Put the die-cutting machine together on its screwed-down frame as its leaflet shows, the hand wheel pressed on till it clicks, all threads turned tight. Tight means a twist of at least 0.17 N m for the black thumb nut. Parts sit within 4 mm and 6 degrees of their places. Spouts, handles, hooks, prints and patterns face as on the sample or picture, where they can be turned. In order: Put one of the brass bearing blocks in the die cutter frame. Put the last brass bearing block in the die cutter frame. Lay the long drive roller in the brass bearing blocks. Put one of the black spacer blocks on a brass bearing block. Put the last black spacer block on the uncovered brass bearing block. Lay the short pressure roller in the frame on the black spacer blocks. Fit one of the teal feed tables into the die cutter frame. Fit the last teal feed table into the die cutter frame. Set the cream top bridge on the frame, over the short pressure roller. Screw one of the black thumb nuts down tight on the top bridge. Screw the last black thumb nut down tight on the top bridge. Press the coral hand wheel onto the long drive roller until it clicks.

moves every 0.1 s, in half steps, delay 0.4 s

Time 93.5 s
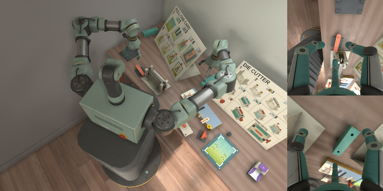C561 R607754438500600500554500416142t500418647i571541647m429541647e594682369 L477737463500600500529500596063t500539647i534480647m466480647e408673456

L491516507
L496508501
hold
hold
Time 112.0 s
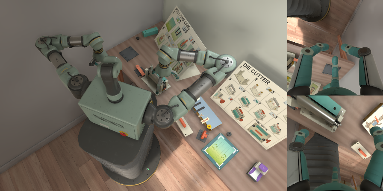C561 R522730407500600500566500425142t500420647i582547638m417548639e587666383 L423744443499600500400499494038t500527647i523487647m476486647e354689434

L503496496500500500500 B510513552
B508510538
B504505521
B503502511
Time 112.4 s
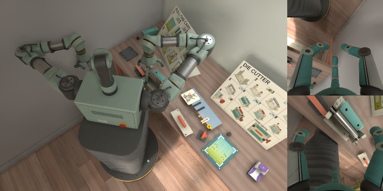C561 R501730425500600500580500440142t500420647i582547638m417548639e570666416 L397744441500600500404500474038t500527647i523487647m476486647e331689417

B505501515
B509502530
B514504547
B518507560
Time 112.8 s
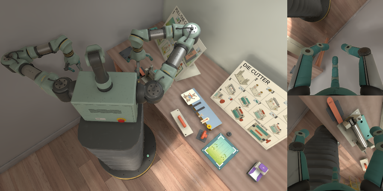C561 R487730434501600500586499449142t500420647i582547638m417548639e557666432 L382744437500600500407500463038t500527647i523487647m476486647e320689406

B522508568
B523508572
B522508572
B520507567
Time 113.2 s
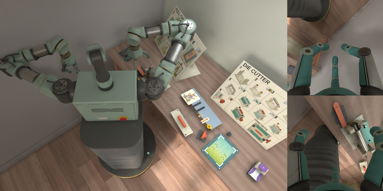C561 R481730439500600500590500456142t500420647i582547638m417548639e550666443 L376744434499600500411499455038t500527647i523487647m476486647e315689398

B517506558
B513504545
B509503530
B504501513
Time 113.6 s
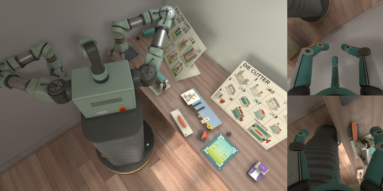C561 R458731452500600500597500475142t500420647i582547638m417548639e525666470 L356744426500600500421500438038t500527647i523487647m476486647e305689378

hold
hold
hold
hold
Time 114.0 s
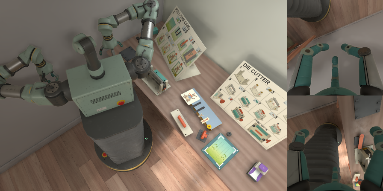C561 R442730457501600500599499489142t500420647i582547638m417548639e507666484 L344744418500600500431500428038t500527647i523487647m476486647e301689363

hold
R501498498500524500500
R504498498500552500500
R504498498500586500500
